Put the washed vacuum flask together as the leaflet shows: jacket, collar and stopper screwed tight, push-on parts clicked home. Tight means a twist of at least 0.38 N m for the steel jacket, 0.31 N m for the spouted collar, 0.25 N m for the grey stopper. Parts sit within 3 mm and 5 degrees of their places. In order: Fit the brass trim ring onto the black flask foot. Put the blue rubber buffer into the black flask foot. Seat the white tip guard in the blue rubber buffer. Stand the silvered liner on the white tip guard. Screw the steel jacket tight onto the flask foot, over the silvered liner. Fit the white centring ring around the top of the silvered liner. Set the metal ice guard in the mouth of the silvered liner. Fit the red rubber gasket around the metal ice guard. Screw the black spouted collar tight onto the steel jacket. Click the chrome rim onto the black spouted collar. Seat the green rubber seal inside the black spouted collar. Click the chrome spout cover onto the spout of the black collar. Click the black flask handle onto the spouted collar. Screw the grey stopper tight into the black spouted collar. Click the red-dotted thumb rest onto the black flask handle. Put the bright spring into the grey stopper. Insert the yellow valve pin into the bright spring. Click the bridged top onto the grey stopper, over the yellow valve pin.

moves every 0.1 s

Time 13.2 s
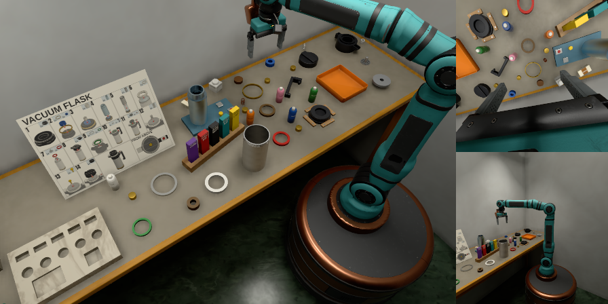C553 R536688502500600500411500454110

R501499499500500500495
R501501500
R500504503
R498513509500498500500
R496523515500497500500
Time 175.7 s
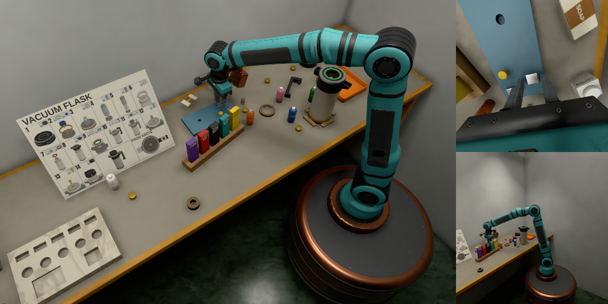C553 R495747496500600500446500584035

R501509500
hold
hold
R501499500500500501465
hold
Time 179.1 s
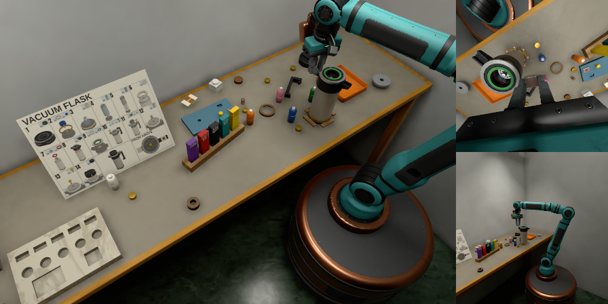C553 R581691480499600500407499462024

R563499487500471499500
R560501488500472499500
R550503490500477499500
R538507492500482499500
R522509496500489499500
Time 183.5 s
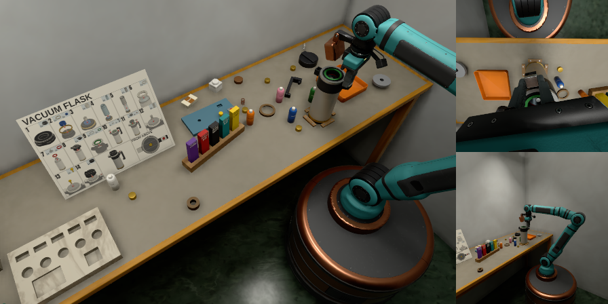C553 R608700474500600500432500426024

R499498500
hold
hold
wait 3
R501500499500500500515
hold
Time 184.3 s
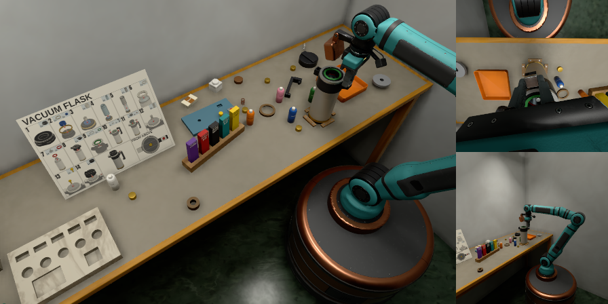C553 R607700475500600500432500426028

hold
hold
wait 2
R499496500
R498491502500499500500
R495487507500494502500
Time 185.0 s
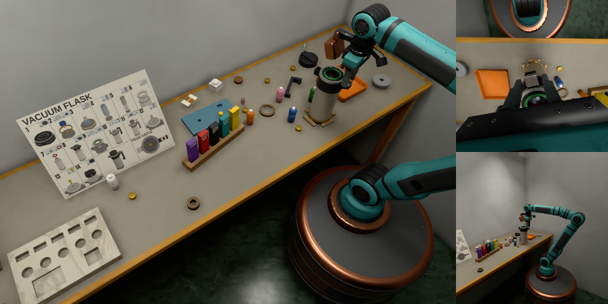C553 R607698475500600500433500426039

R491485514501487504500
R484485524502476506500
R478487532502468508495
R473490538502462510500
R472493540503460511500
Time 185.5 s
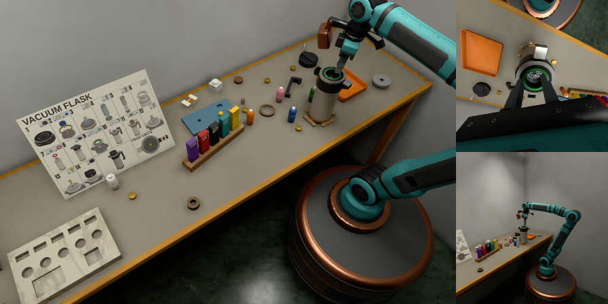C553 R599693487488599500470496405034

R472497541503460511500
R472503540503460511500
R472511539501460511500
R473518538499459511500
R474526537496460510500
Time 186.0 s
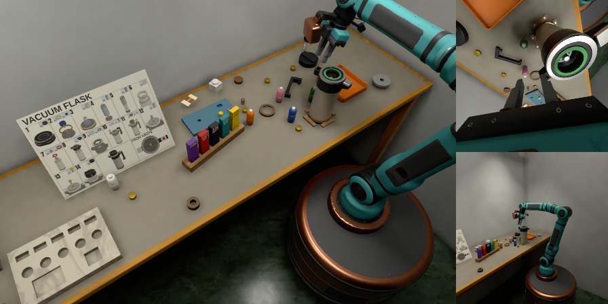C553 R586696505474596489532498405034

R474533536494460510500
R475539535493461509500
R477544534493462508500
R479547531493462508500
R482550529493464508500
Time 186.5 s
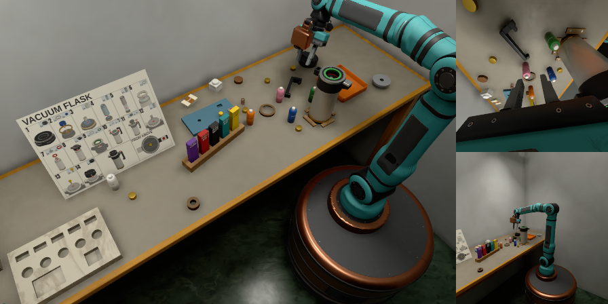C553 R576715520476590464580497441034

R484552524494469507500
R488553520496476505500
R492550513498485503500
R495543508
R498530503
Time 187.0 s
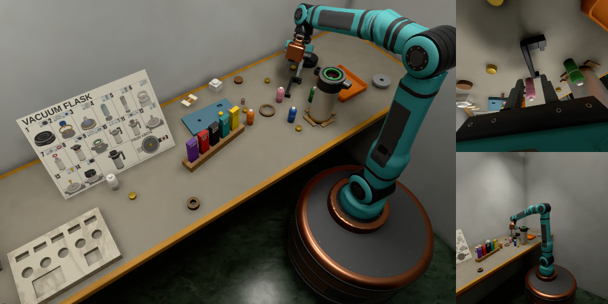C553 R571738528483587453594500466034

R499518501
R500508500
hold
hold
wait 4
R500505499
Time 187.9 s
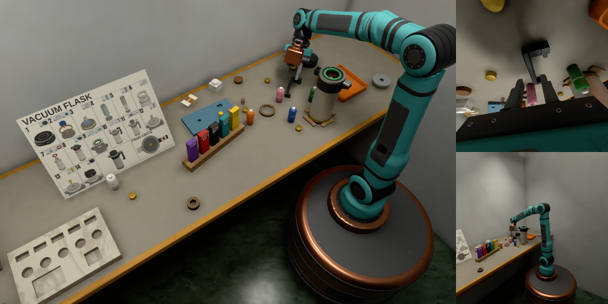C553 R571741528483587453594500465034

R500511499
R500518499
R501521499
R501520499
R501517499
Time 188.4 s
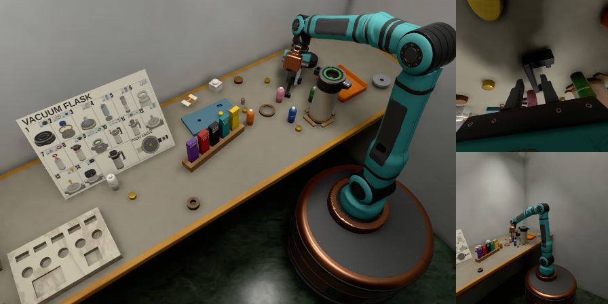C553 R571749528483587453594500465034

R500510499
hold
R500500500
hold
R501499500500500500466
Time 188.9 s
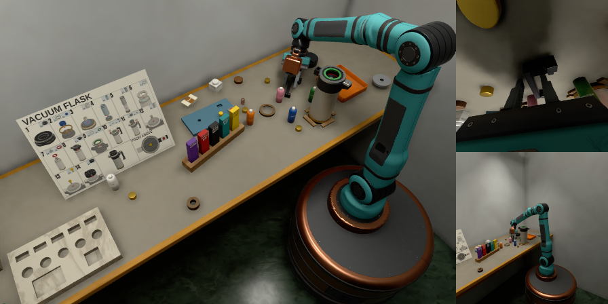C553 R571752528483587453594500465034

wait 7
R500498499
hold
hold
hold
R501495499
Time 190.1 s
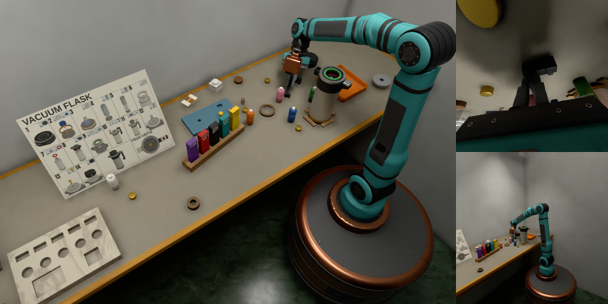C553 R571751528483587453594500465012

R501490499
R501479498
R501468497501500500500
R501456494504501498500
R502448492509502496500
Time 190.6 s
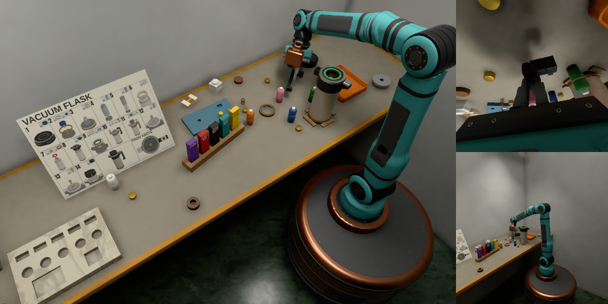C553 R571739527483588456594500465012

R503443489516504492500
R504442487523506489500
R505443484528508486500
R506444482531508485500
R507448480533508484500
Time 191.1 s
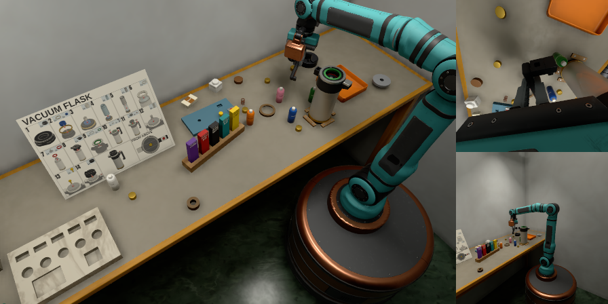C553 R573715520499600493589497455012

R508452479534508483500
R508460478534508482500
R509469478533509480500
R509480477533509478500
R509488476532509477500
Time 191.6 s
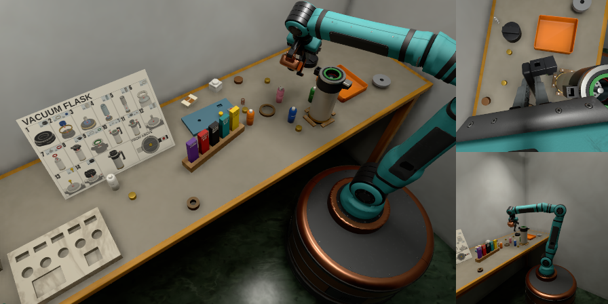C553 R577700511531586541582498442012

R508495475531509477500
R508500476530509478500
R507505480525507482500
R506508484519505486500
R504509490510503492500
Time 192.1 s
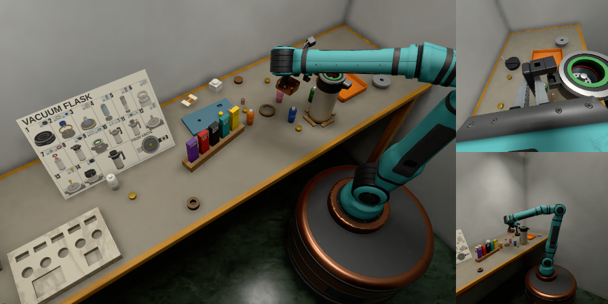C553 R579702502557552564575500433012

R502509494504502496500
R501506498
hold
hold
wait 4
R501500499
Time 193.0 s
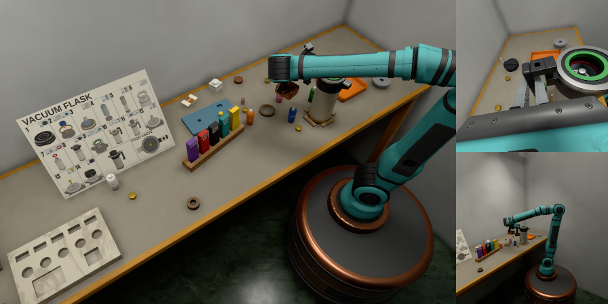C553 R579704501558550564574500433012

R502501500
R502503500
R502505500
R501506499
R501506499
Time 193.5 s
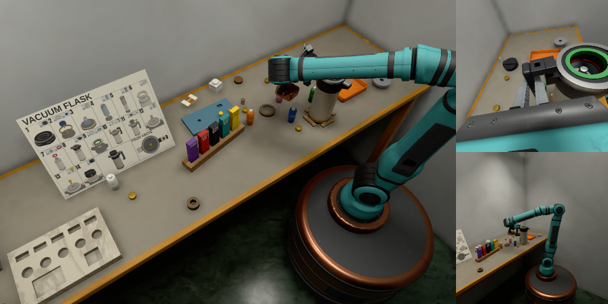C553 R580706501558550564574500433012

R500506499
R501506500
R501505500
R501503499
hold
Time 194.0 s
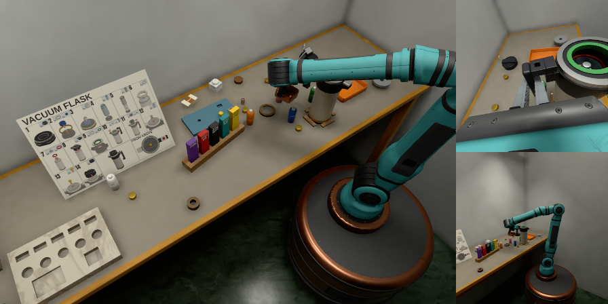C553 R580709501558550564574500433012

hold
hold
R501501499
R501503500
R501505500
R501506499
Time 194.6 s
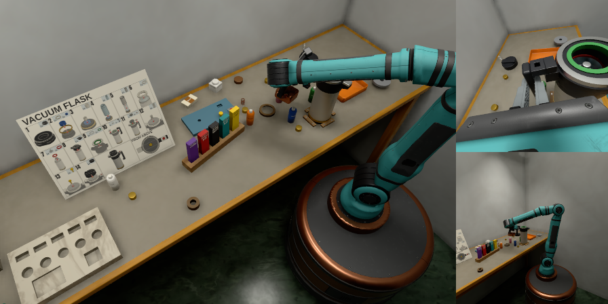C553 R580709501559550564574499433012

R501506499500500501500
hold
hold
R502501499
R502498499
R502497499
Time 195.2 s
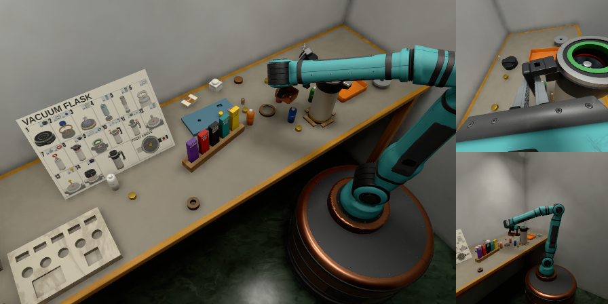C553 R580709501558550564574500433012

hold
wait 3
R500499499
R500500499499500499513
hold
hold
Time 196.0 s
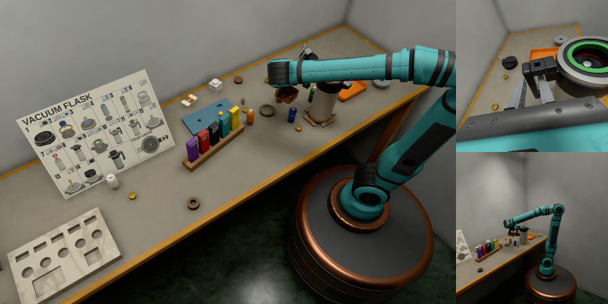C553 R580709501558550564574499433025

hold
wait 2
R499497497
R496494494
R491486489
R488477485
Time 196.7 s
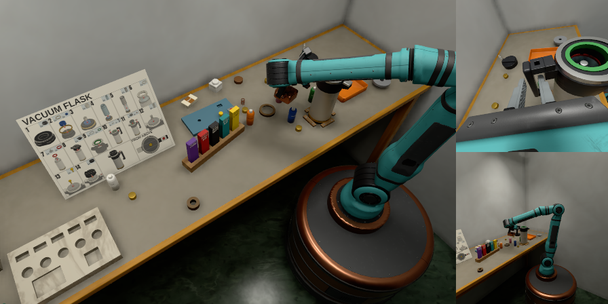C553 R578707500559550564574499433025

R490464485500500501500
R496456489499500502500
R511456499496499504500
R526463508493498505500
R543475516490497508500
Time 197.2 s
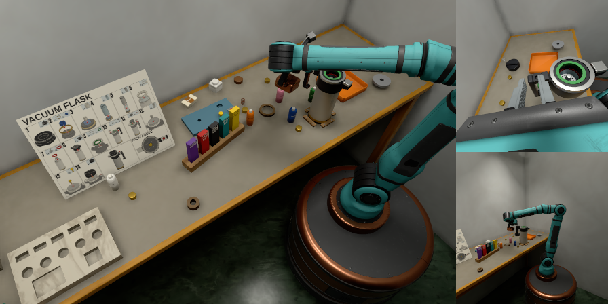C553 R579691497556555562575499434025

R552485520488496509540
R556492522488495511540
R554495522488495510540
R550498520489496510540
R546500518489496509524
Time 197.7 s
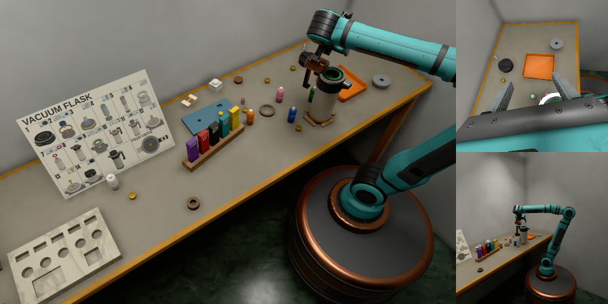C553 R602687506542573553579499439090

R544502516490496509500
R542504515490496508500
R540507515491497507500
R539510515491497507500
R539513515491497506500
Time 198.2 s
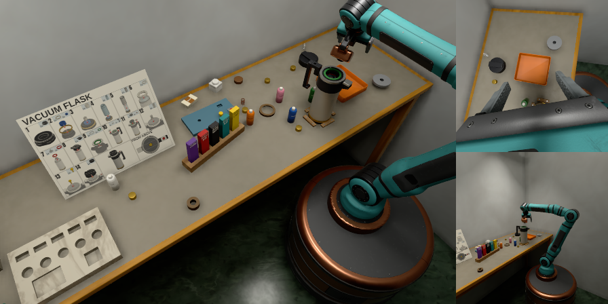C553 R620689514529586543583500444093

R540515515490497506500
R540518515490497506500
R540521516490497506500
R541524516490497506500
R543528517489497506500
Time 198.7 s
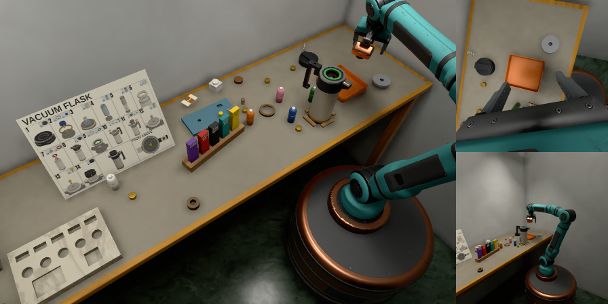C553 R638697521519594530585500448093

R546532517488497506500
R547536518488497506500
R548538518488497507500
R548539518487497507500
R548540517487497507500
